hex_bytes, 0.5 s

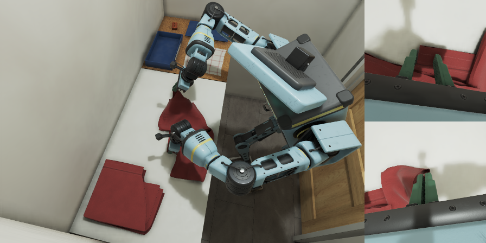R -34 889 746, -48 86 15, 15 -9 98, 3. L -53 1027 476, -25 97 3, 13 0 99, 33. Base. Camera 1059, 0 85 52, 100 0 0

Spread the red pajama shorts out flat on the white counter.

800800800800800800FD27D58068BC8058027F1B41800800800
